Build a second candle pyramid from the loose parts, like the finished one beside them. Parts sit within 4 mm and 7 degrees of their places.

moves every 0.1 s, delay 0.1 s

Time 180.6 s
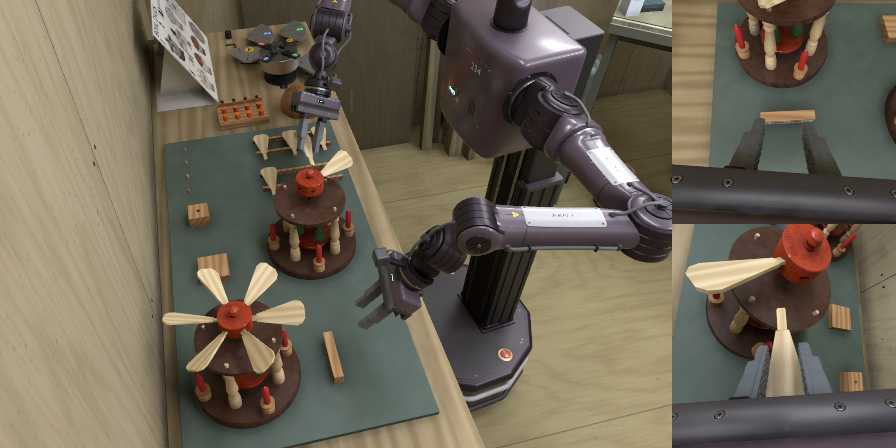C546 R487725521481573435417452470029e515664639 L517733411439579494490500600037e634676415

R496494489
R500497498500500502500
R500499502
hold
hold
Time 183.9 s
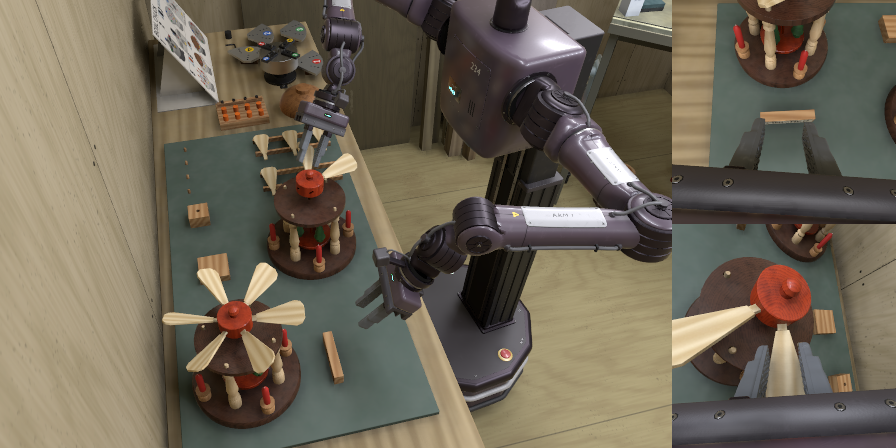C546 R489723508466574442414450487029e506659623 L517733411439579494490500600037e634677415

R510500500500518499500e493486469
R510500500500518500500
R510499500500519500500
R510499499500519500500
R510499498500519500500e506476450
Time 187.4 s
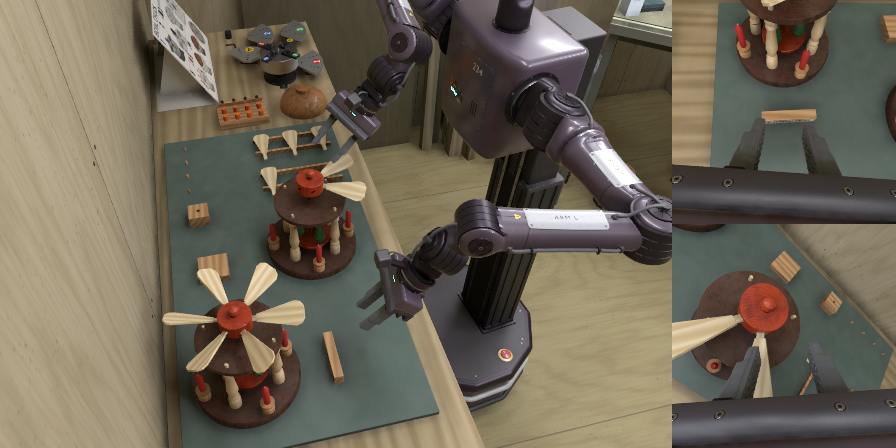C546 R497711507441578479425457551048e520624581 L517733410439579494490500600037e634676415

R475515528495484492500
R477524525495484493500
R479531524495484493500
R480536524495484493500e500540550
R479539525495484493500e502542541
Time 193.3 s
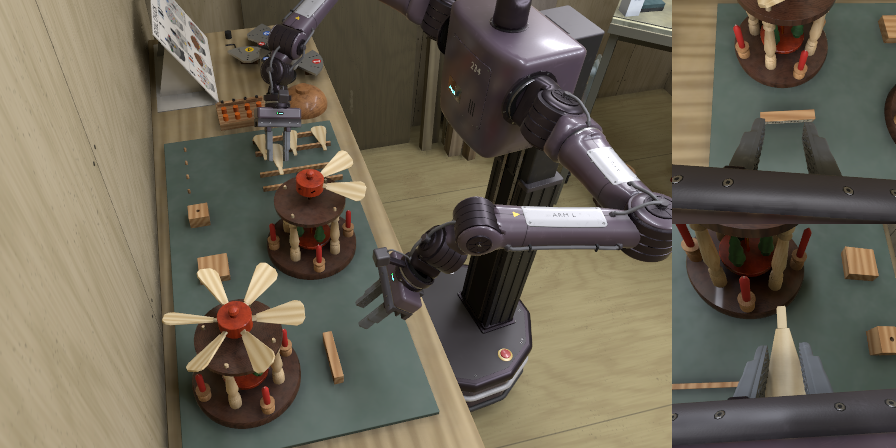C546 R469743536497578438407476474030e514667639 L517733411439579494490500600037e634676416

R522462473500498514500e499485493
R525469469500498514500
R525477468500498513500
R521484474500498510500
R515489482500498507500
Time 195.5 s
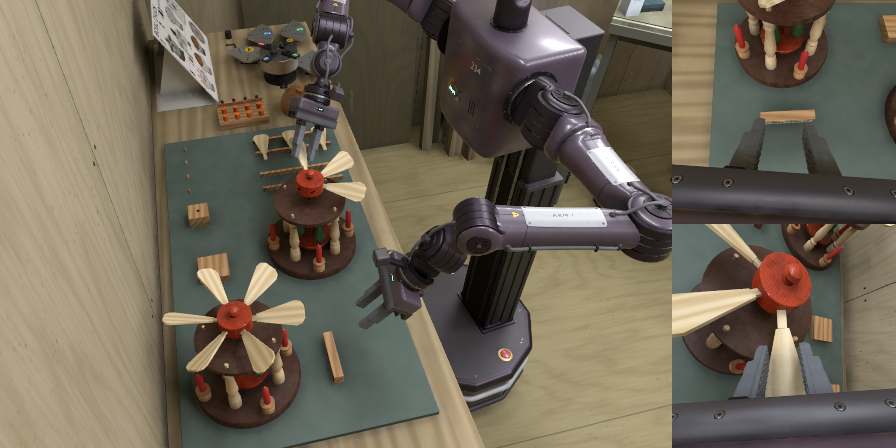C546 R485722512475573437421447469030e510656629 L517733411439579494490500600037e634676415

hold
R500499502
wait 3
R502500497500501500500
R504501493
R504501491500501501500
R504501493500502500500
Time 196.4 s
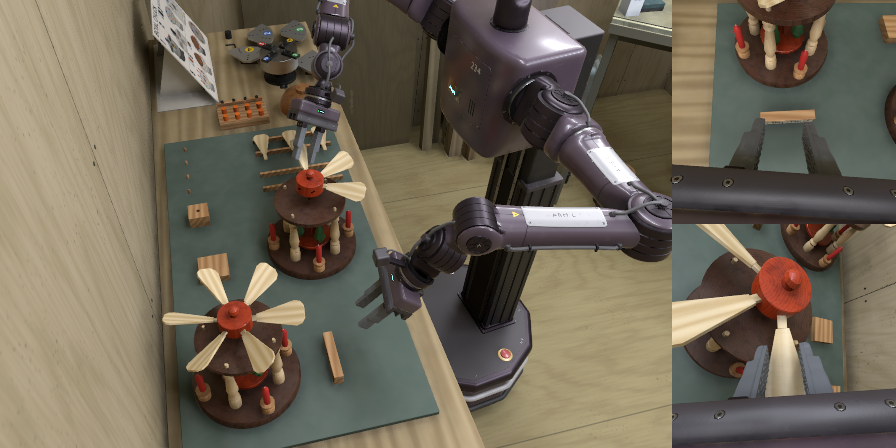C546 R486722510474573437421447470030e509656627 L517733411439579494490500600037e634676415

R504501498499506499500
R505500502499509498500e498495491
R507499504500512497500e498491489
R508499504500515496500
R509500502500517497500
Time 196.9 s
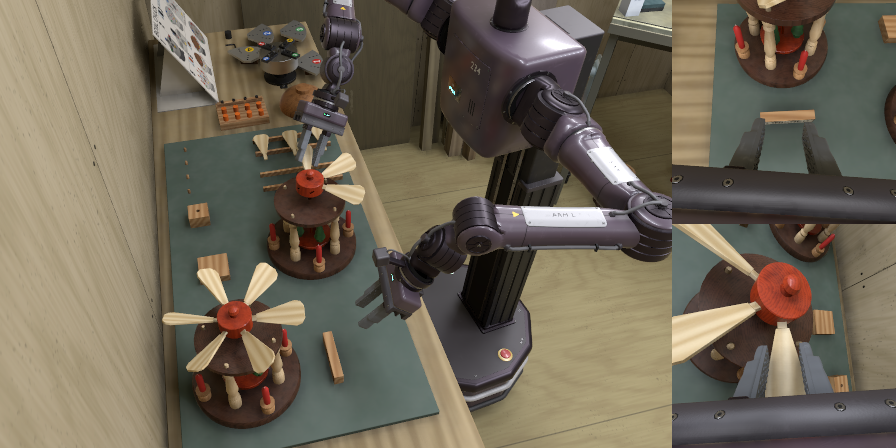C546 R488723509467574442415449483030e508653623 L517733411439579494490500600037e634676415

R510500501500518499500
R510500500500519500500
R510499500500518500500
R510499500500518500500
R510499499500518500500e502483454
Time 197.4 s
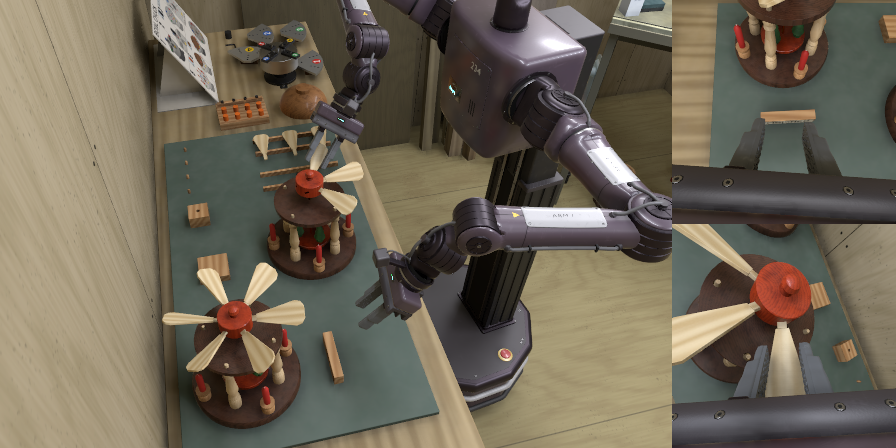C546 R493723508451575456414451513030e505647608 L517733410439579494490500600037e634676415

R510499498500518500500e508478451
R510499498500518500500e514476450
R510499497500519500500e518478451
R509500497500519500500e521481454
R508500497500517500500e522484459
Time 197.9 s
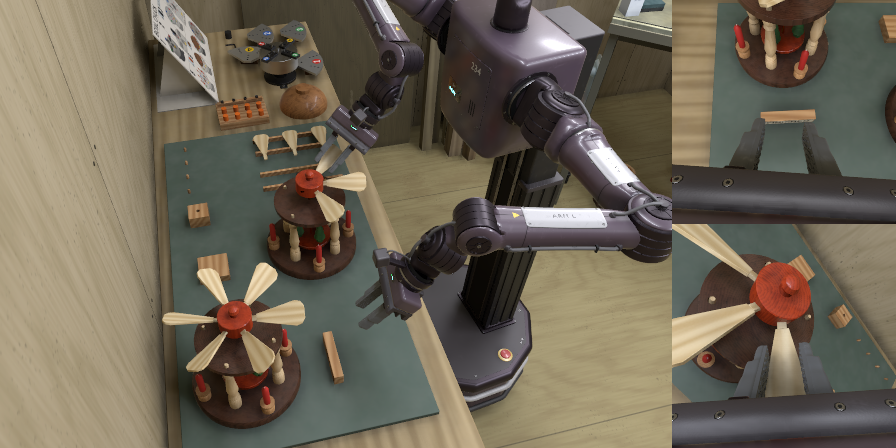C546 R498723506439575475423451541030e511635582 L517733410439579494490500600037e634676415

R507499497499515500500e522487465
R505499498499513500500e518491473
R504499498500509500500e513496481
Re507499490
R501500501500501500500
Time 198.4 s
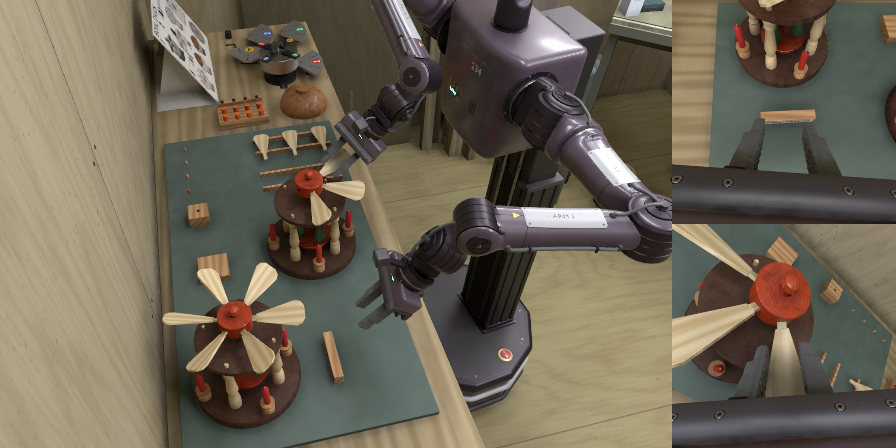C546 R501723504434575490435450558030e521629565 L517733410439579494490500600037e634676415

hold
hold
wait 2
R501499501500500500513
hold
R501499502
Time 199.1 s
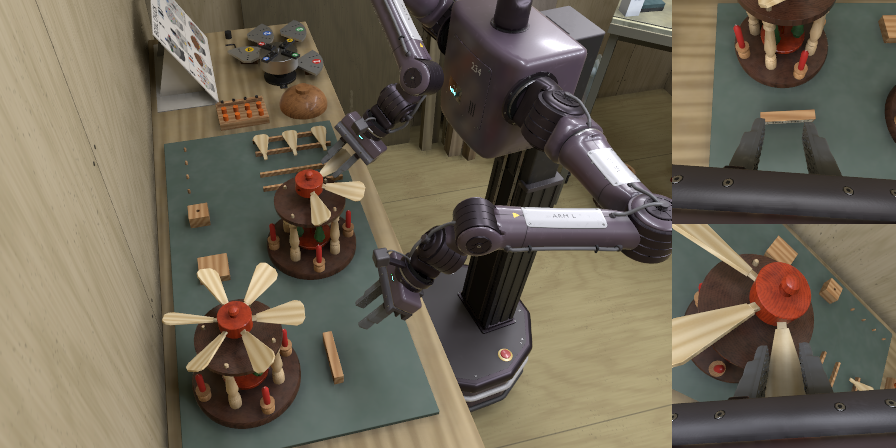C546 R501723504434575491435450558030e522629565 L517733411439579494490500600037e634676415

hold
hold
hold
R504489498499500500505e508491501
R505479497499499499500e517480507
R497472509498494497500e510476533
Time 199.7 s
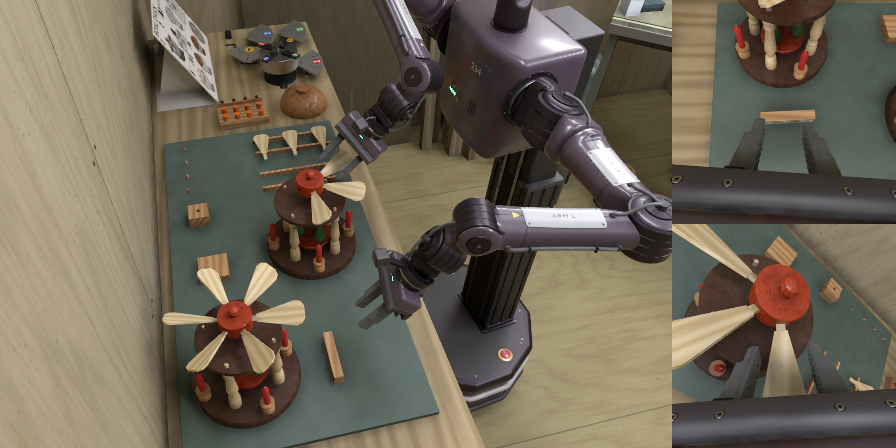C546 R501721504434575490435451558048e523627565 L517733411439579494490500600037e634676415

R485472525497490495500e494483563
R476483538496488494500
R473497543496486493500
R474510542496486493500
R477519538496487493500
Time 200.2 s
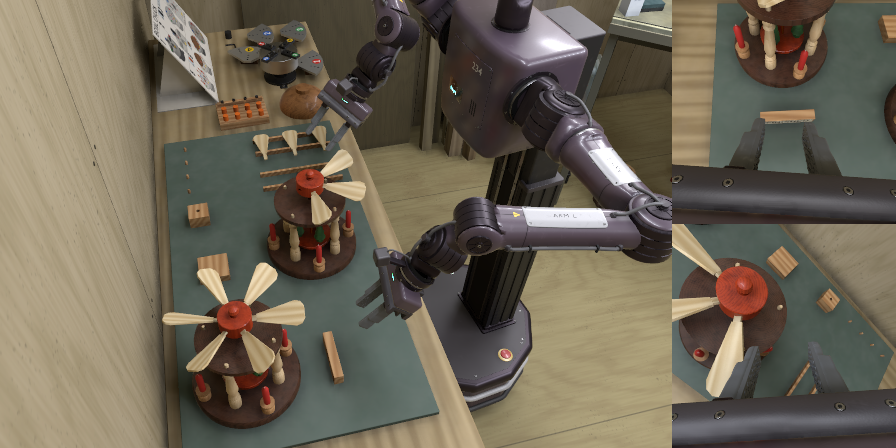C546 R493711517445579475421460547048e521623599 L517732411439579494491500600037e634676415

R479524535496487494500
R480527535495487494500e498561567
R479530537496488494500e504567563
R477531538496488495500e512560548
R478530537496488495500e517546536
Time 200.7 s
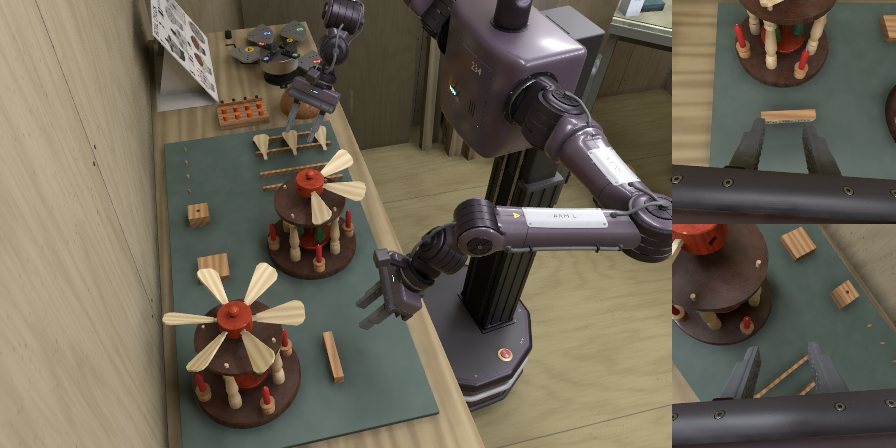C546 R481725536463583457408474529048e519650638 L517733410439579494490500600037e634676415

R479530536496488495500e517534526
R480529535497488495500e512526516
R480529535497488494500
R480530536496488494500
R479530536496488495500
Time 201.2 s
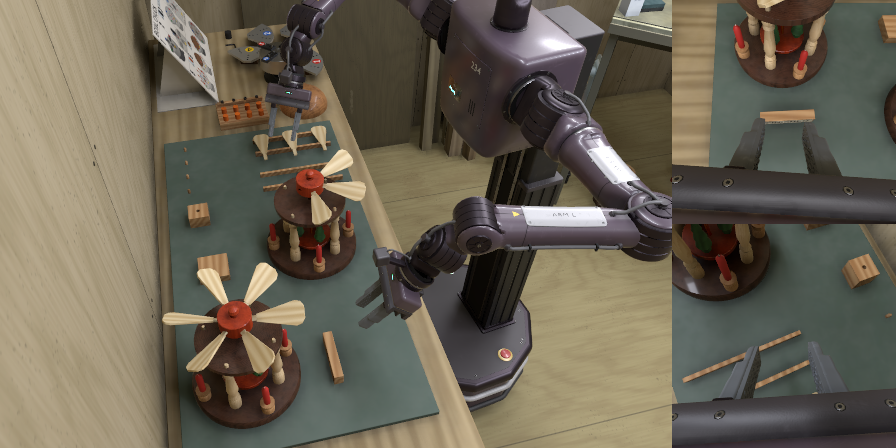C546 R469742556483582445401486509048e526669651 L517733411439579494490500600037e634676415

R479529536497487495500
R480529535497488494500
R481527533496489495500
R483525531497490495500
R487520525498492496500
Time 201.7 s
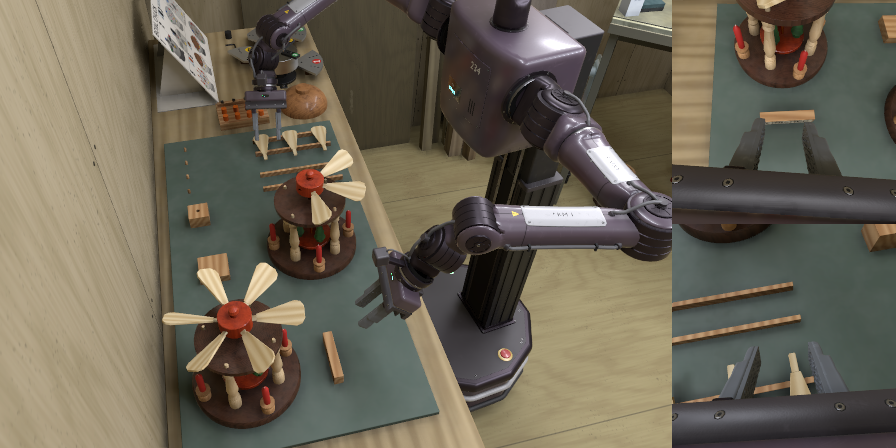C546 R457759575506578438401496487048e520671646 L517733411439579494490500600037e634676415

R491514518498494498500
R496507510499497499500
hold
hold
hold
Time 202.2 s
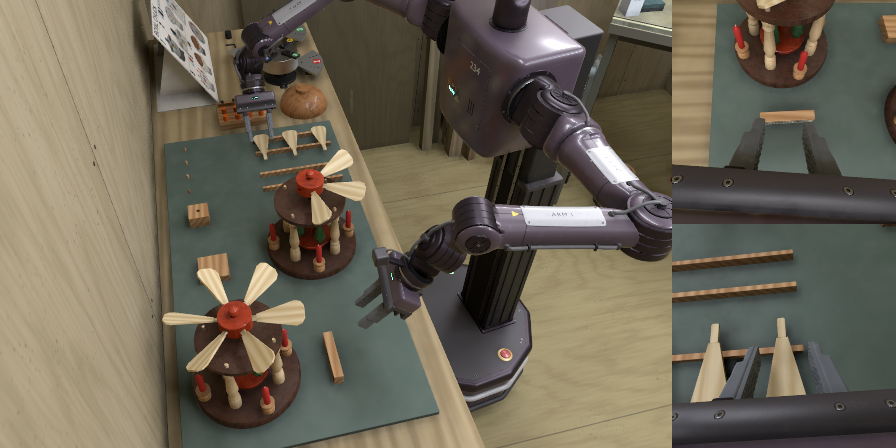C546 R452765583515576437403500477048e513673638 L517733411439579494490500600037e634676416

hold
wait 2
R501499499
hold
R501499500
hold
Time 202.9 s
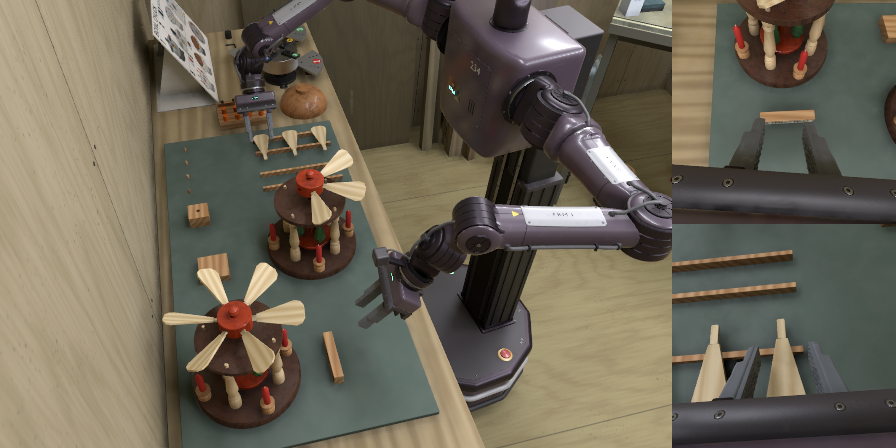C546 R452765583515576437403500477048e513673638 L517733411439579494490500600037e634676415

hold
R502507501
R503515502501499500500
R503517502
R501514500500500501500
R501508500
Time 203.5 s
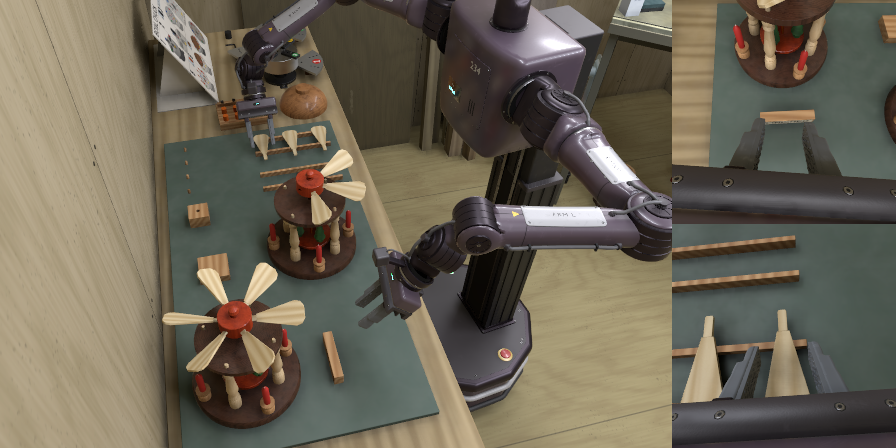C546 R453771583516577438403501477048e512675637 L517733411439579494490500600037e634676416

hold
hold
R501498500500500500460
R501499500500500500460
R501499500500500500460
hold
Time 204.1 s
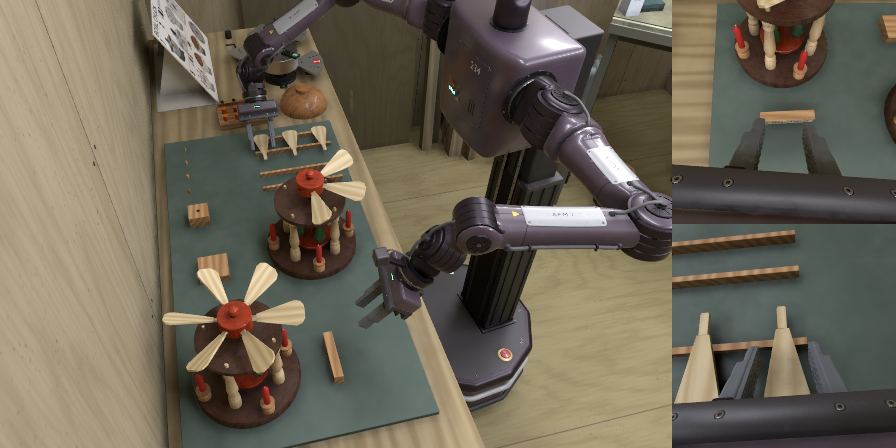C546 R453773583515577437403500477048e512676636 L517733411439579494490500600037e634676416

hold
R501499501500500500461
hold
R501499500
hold
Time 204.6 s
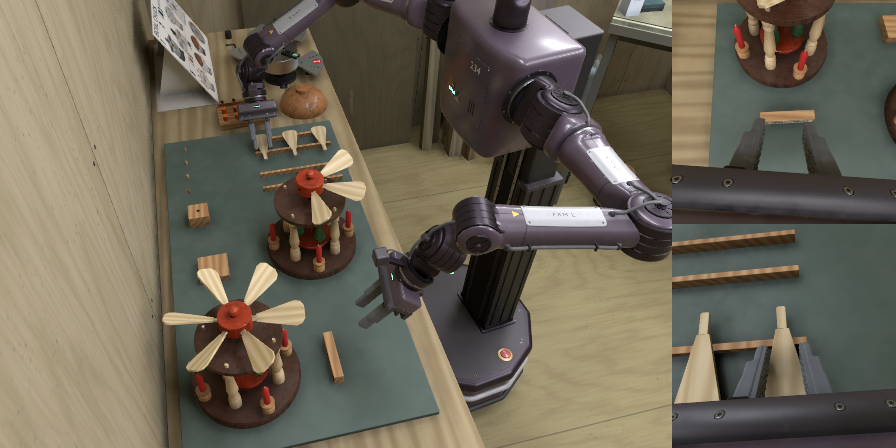C546 R453773583515577437403500477030e512676636 L517733411439579494490500600037e634676415

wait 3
R502488498500500501500
R505477493500500502500
R511472480500499505500
R517472467500498508500
R520471460501498509500
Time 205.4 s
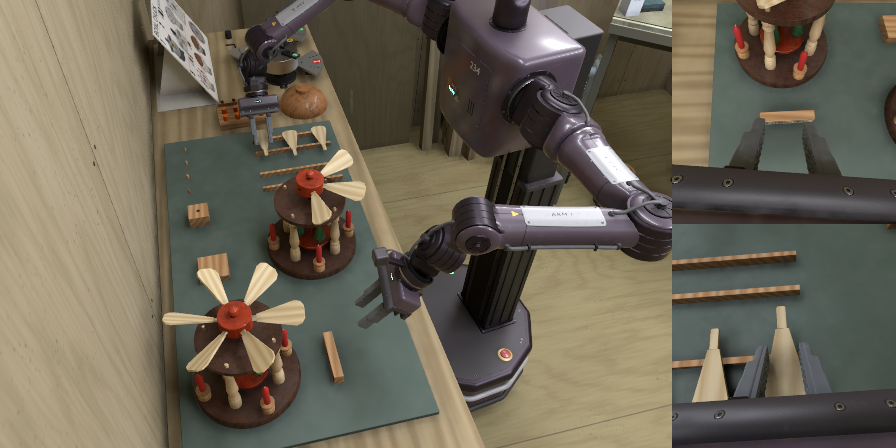C546 R455765579512577437403496476030e515673641 L517733411439579494490500600037e634676416

R520470458501498510500
R520471458500498510500
R520471459500499510500
R520471458500499510500
R520471459500498510500
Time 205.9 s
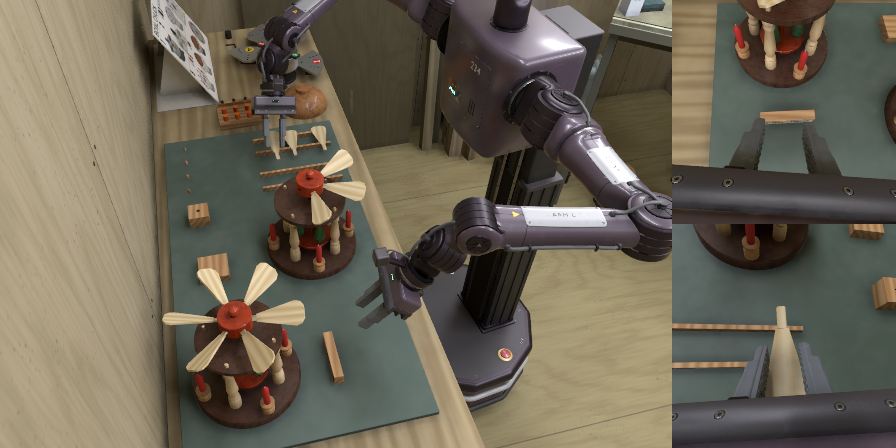C546 R465749556499579439406479473030e521669647 L517733411439579494490500600037e634676415

R520471459500498510500
R521471458500498510500
R521470458500498510500
R520470459501498510500e485482479
R519472462501499510500e485480475
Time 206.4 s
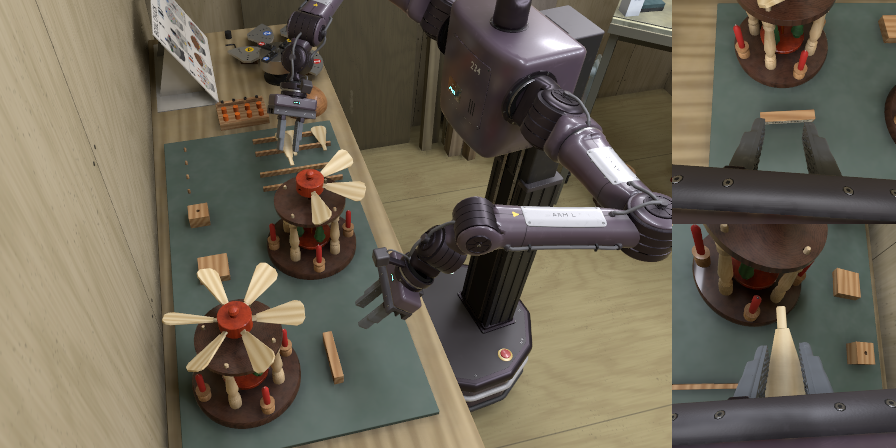C546 R476734533486578439413461470030e517665642 L517733411439579494490500600037e634676415

R518474464500499509500e486481474
R515479471500499507500
R510485480500499505500
R505491491499499503500
R502497499
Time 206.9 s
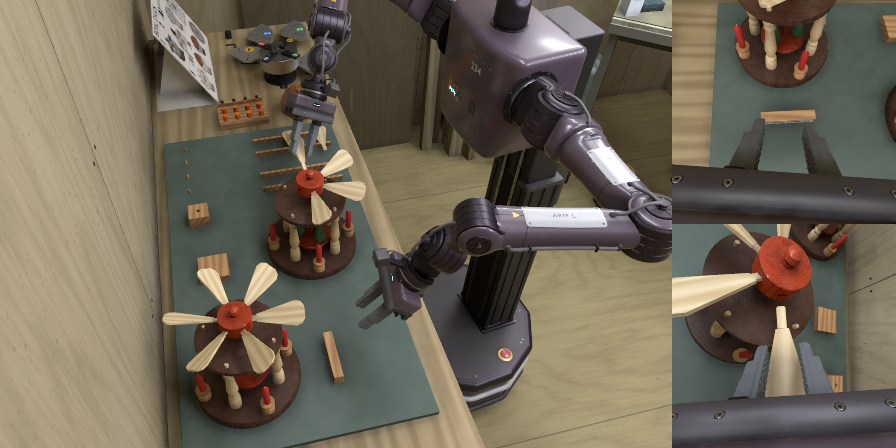C546 R484721515476576440420449467030e511656630 L517733410439579494490500600037e634676415

hold
hold
hold
hold
R501500500501500500500
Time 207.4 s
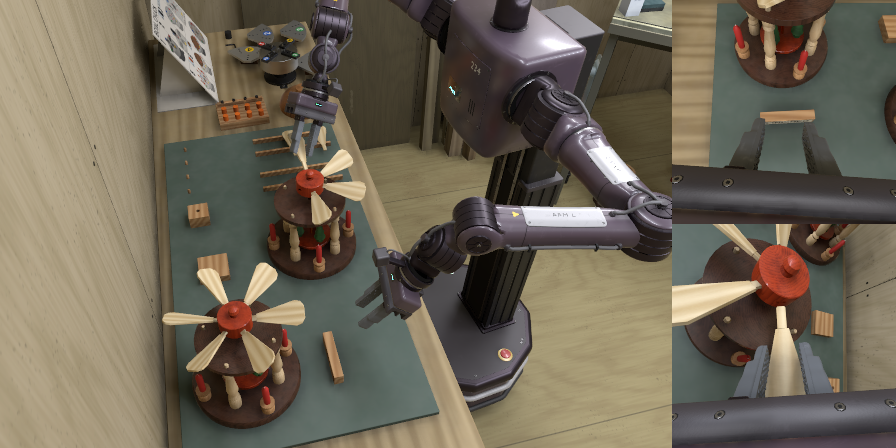C546 R485721514476576439421448467030e511656630 L517733411439579494490500600037e634676415

R501500498501501501500
R501500497
R502501497
R502500497
R502500497
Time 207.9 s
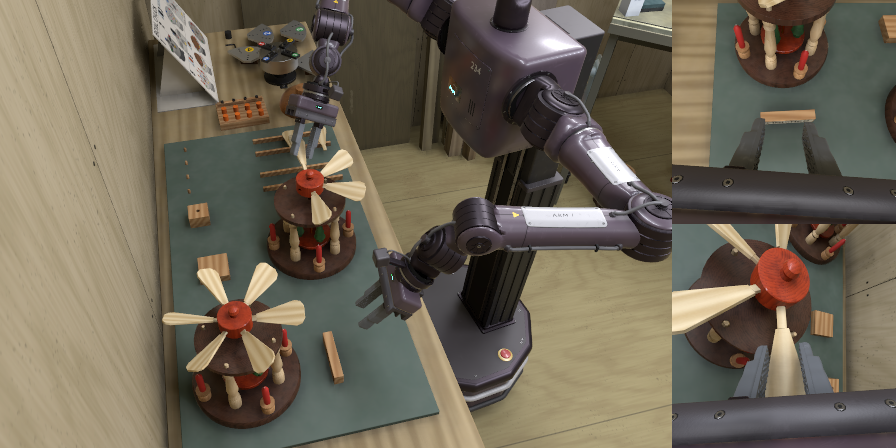C546 R485721512474576440421448468030e510655628 L517733410439579494490500600037e634676415

hold
hold
hold
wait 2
R501499503
hold
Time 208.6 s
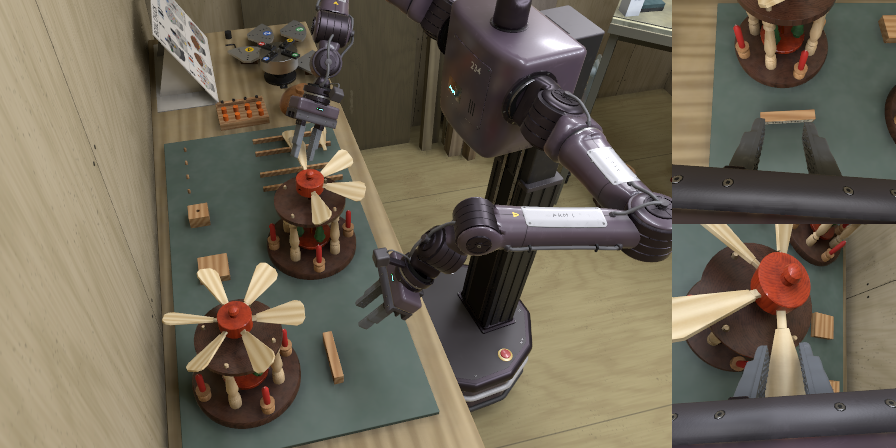C546 R485722511474576440421448468030e509655627 L517733411439579494490500600037e634676415

hold
hold
R502500497
R503501493
R503502492
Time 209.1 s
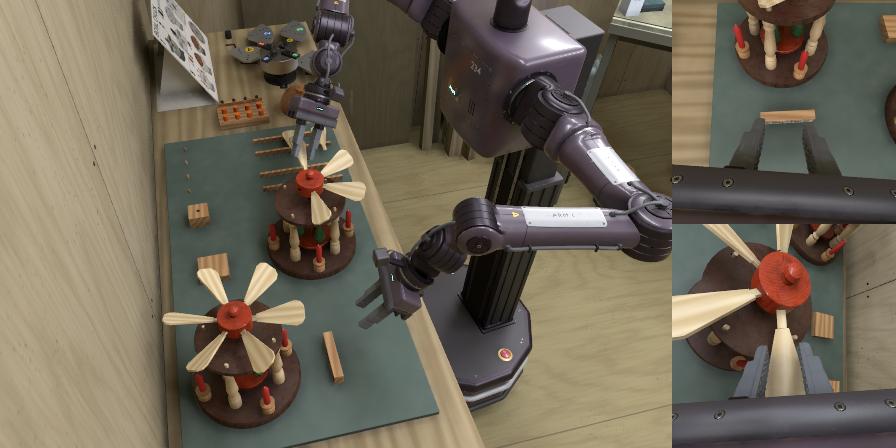C546 R485722511474576440421448468030e509655626 L517733411439579494490500600037e634676415

R503501494499502499500
R504501498499506498500
R505501503498509498500
R507501504497513498500
R508501504498516498500
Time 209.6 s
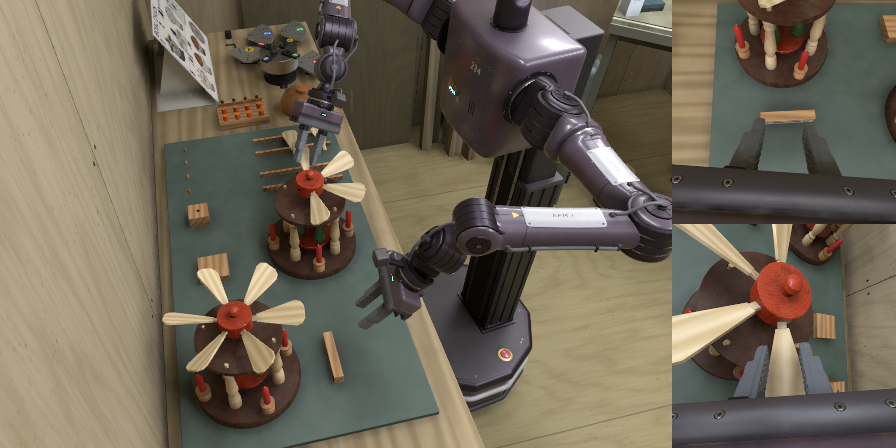C546 R487723508471576441418449475030e508654623 L517733411439579494490500600037e634676415

R510500502499517499500
R510499501500518500500e495485472
R510500500500518500500
R510500500500518500500
R510499500500518500500
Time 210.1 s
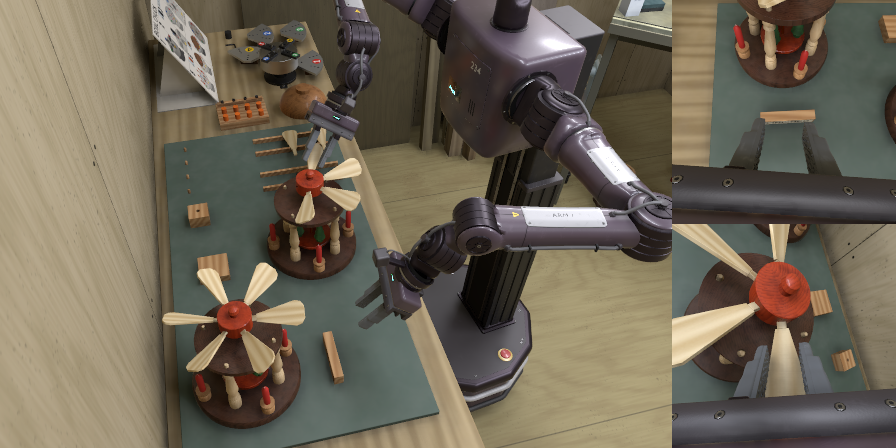C546 R492723509455575451413450504030e505649612 L517733410439579494490500600037e634676415

R510499499500518500500
R510499498500519500500e507479451
R510499498500519500500e514475450
R510499497500518500500e518476452
R509499497500518500500e520480455
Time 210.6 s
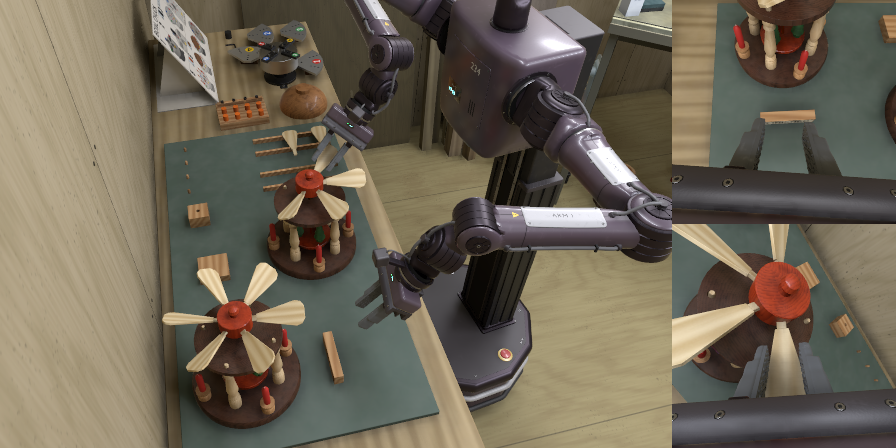C546 R497723507441575470420450533030e508639587 L517733411439579494490500600037e634676415

R508500497500517500500e522484459
R507500497499516500500e522487465
R506499498499513500500e518491473
R504499499500509500500e513495482
Re508498490
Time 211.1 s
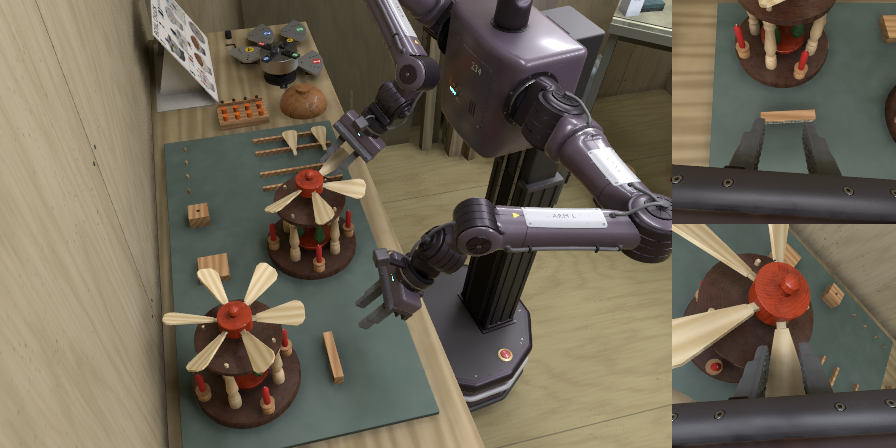C546 R501723505435575489433450555030e519630567 L517733410439579494490500600037e634676415

R501500501500501500500
hold
hold
R501499501
hold
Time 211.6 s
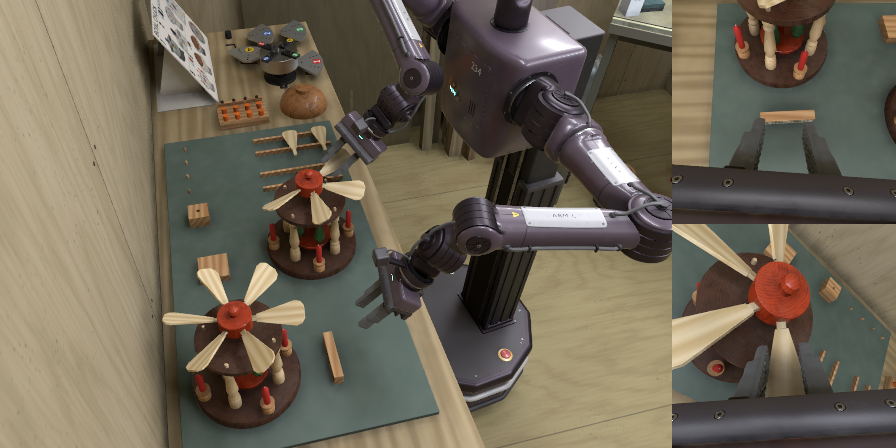C546 R501723505434575491436450558030e521629565 L517733411439579494491500600037e634676415

R501499501500500500514
hold
hold
hold
hold
hold
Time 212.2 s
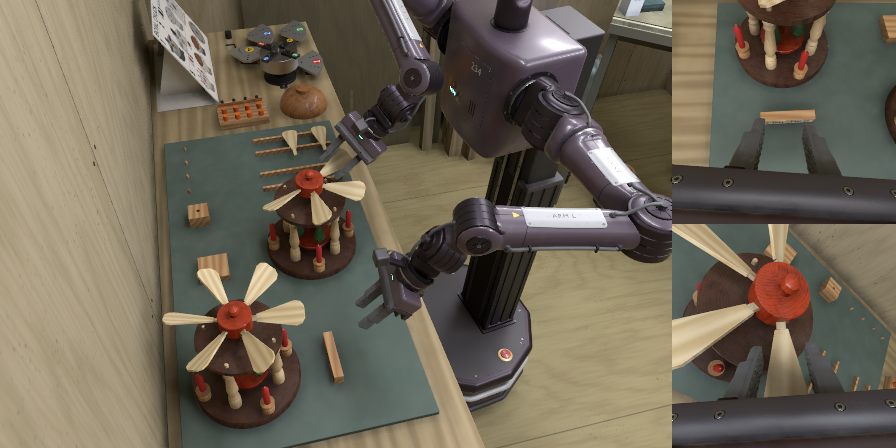C546 R501723504434575492436450558044e521629564 L517733411439579494490500600037e634676415

hold
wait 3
R504490498e508492500
R506479496499499499504e517481504
R503469506498496498500e513475527
R497464519497492496500e501479553
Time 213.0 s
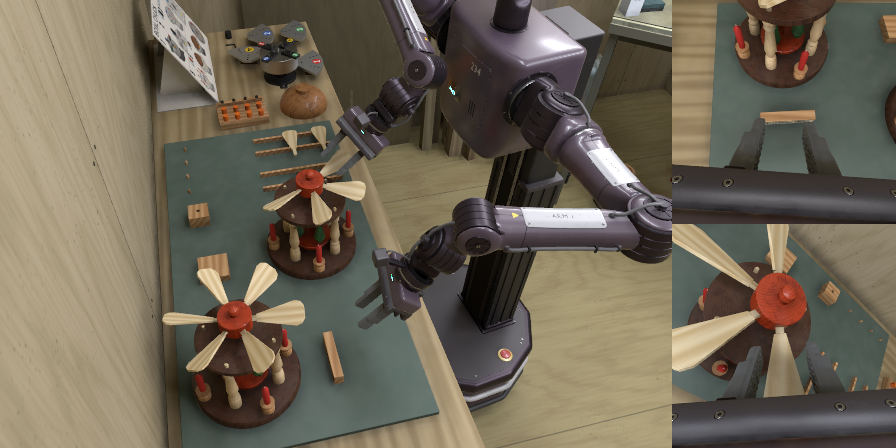C546 R502717503435575490434451557044e525625565 L517733410439579494491500600037e634676415

R491465530496489494500
R487470535496488494500
R485487539496487493500
R485504541496486493500
R486518541496486494500e494540577
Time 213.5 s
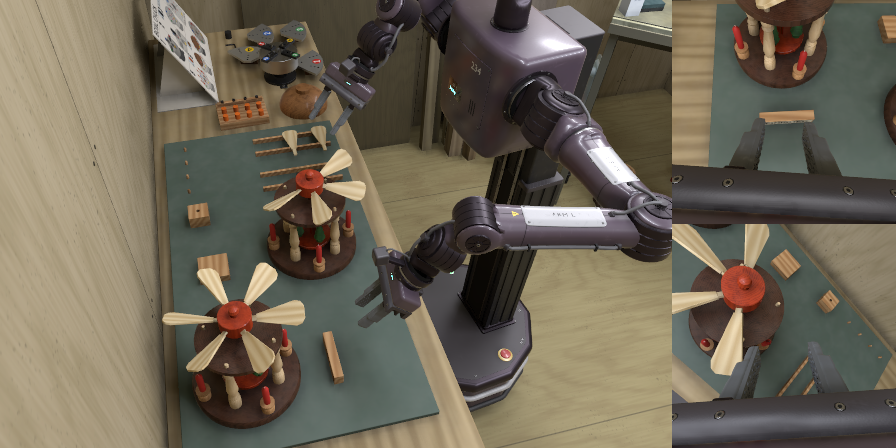C546 R496704520448581471418463544048e522622605 L517732411439579494491500600037e634676415

R488526539496487494500e501546569
R489530537496489494500e506550561
R489533536496489494500e510557555
R489534536497489495500e514562549
R488534537497489495500e521557541
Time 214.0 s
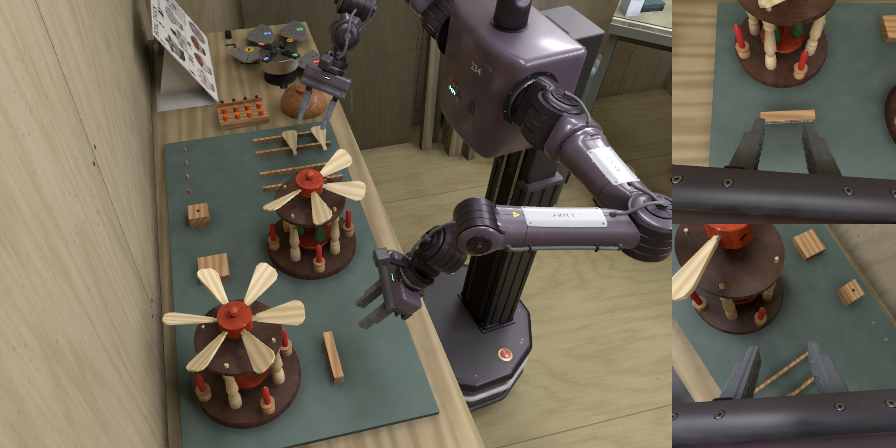C546 R489720540466583455406476526048e523648642 L517733411439579494490500600037e634676415

R488533536497489495500e524548531
R489533536497489495500e524536523
R489533536497489495500
R489532535496489495500
R490533535497489495500
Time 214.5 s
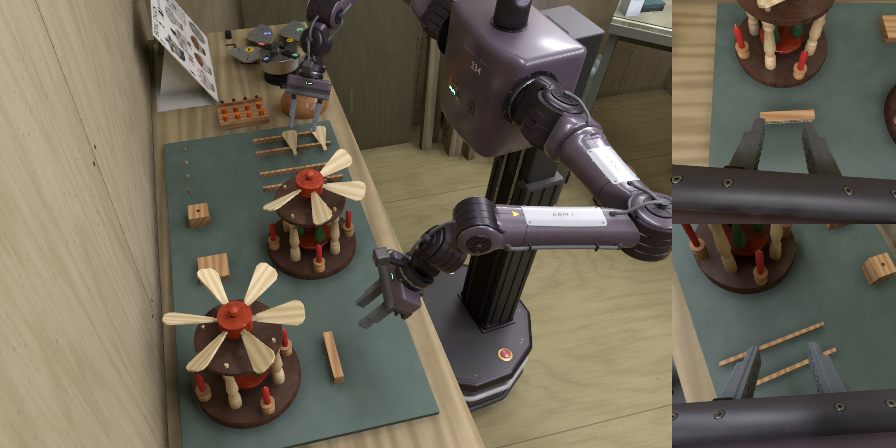C546 R483738560485582445401486507048e536673658 L517732411439579494491500600037e634676415

R489533535497489495500
R489533536497489495500
R490532535497490495500
R491530533497490496500
R491527530497491496500e480502489
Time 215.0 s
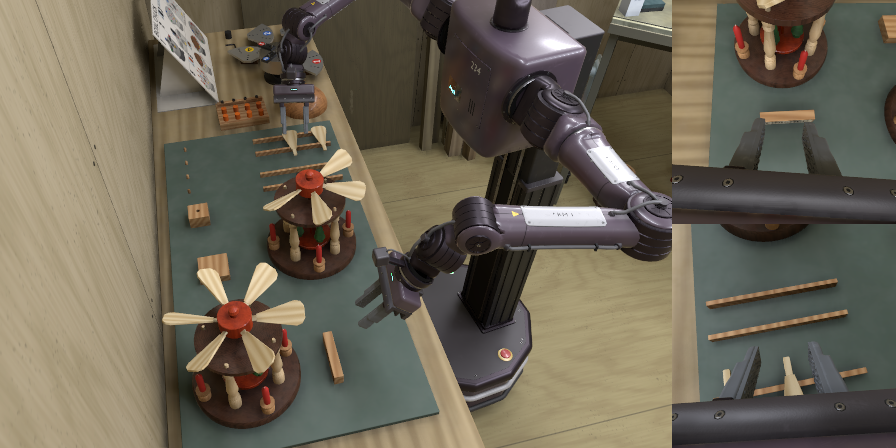C546 R476757579505579438401496487048e536675658 L517733411439579494490500600037e634676415

R493521524498493497500
R496516517499495498500
R497507509499497499500
hold
hold
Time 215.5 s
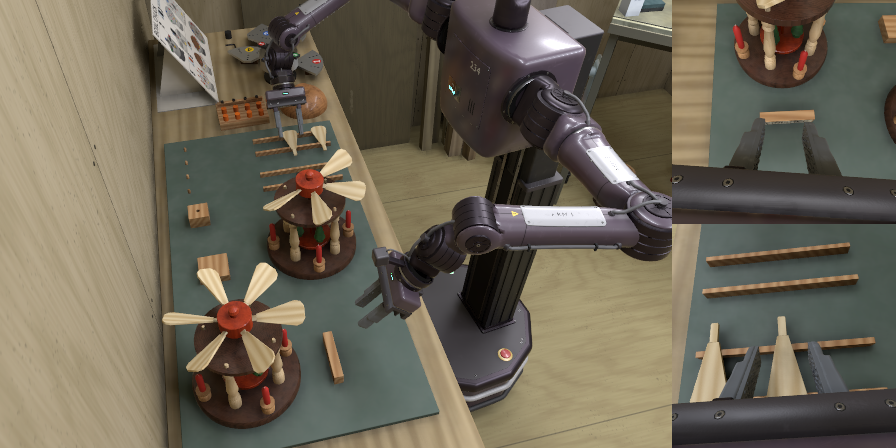C546 R473766589515576436403500477048e529676654 L517733411439579494490500600037e634676415

R502499500
hold
hold
R501499499
hold
R501500499
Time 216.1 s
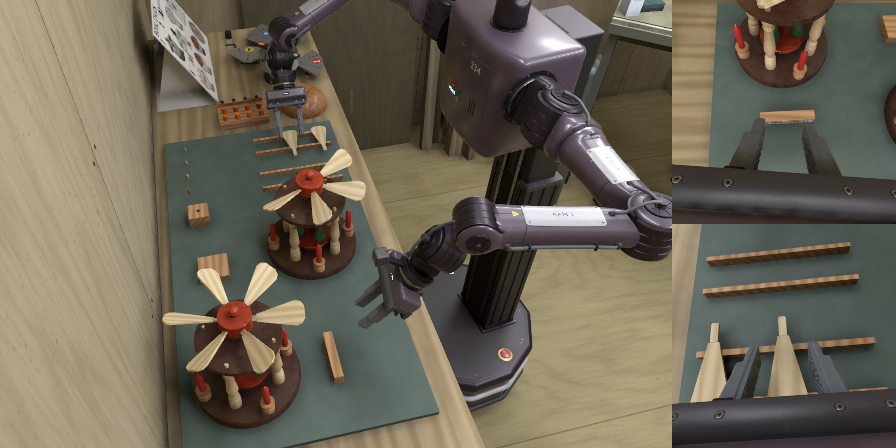C546 R473765588515576437403500477048e529676654 L517733411439579494490500600037e634676415

R501500500
hold
hold
R502507500501500500500
R502515500
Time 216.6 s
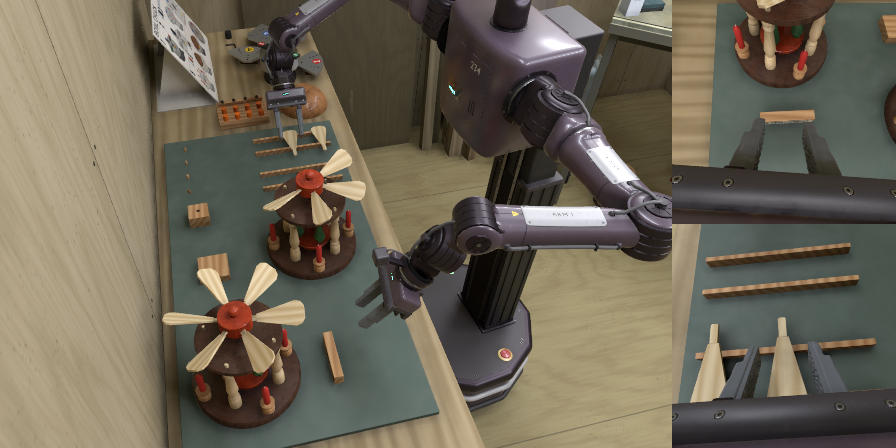C546 R473766588515576437403500477048e529676654 L517733411439579494490500600037e634676415

R502517500501500501500
R501513500
R501507501
hold
hold
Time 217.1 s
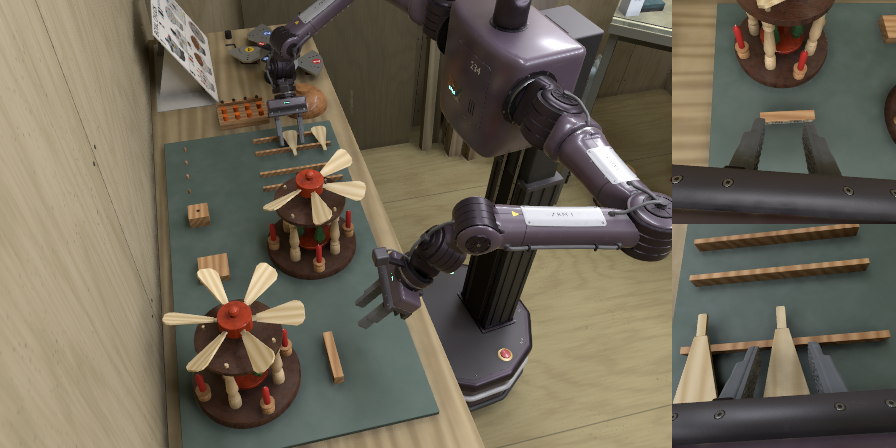C546 R473773588514577438403500477048e527677652 L517733411439579494490500600037e634676415

R502499500500500500460
R501499500500500500460
R501499500500500500460
hold
R501499500500500500467
hold
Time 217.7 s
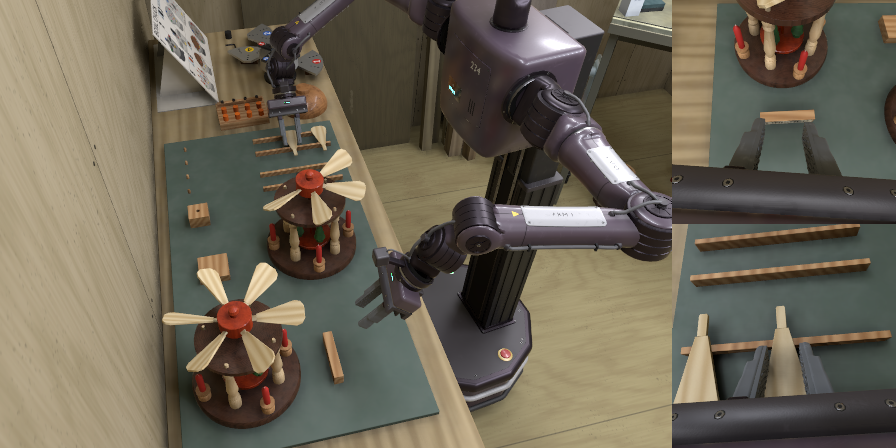C546 R474773588515577438403500477030e527677652 L517733411439579494490500600037e634676415

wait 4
R501489498
R502477492500500502500
R504472478500499505500
R507472464501498508500
R508471457501498510500
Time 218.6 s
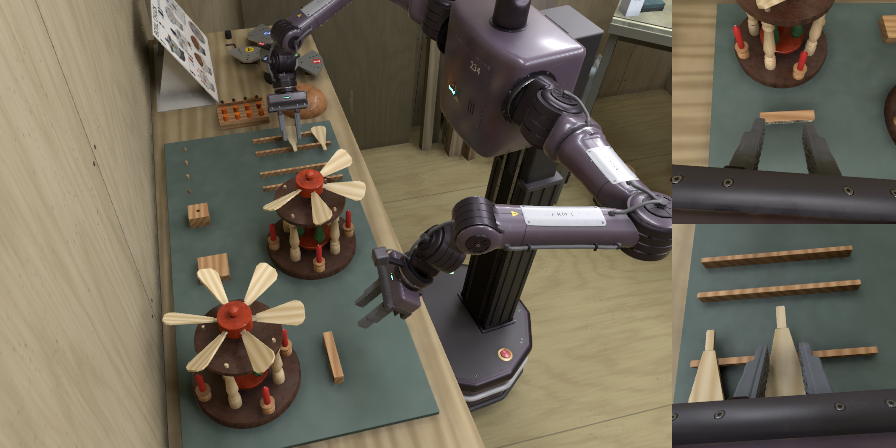C546 R474765583512577438403496477030e530676654 L517732411439579494490500600037e634676415

R507470455500498510500
R507470455500498510500
R507471455500498510500
R507471456500498510500
R508470455500498510500e484488487
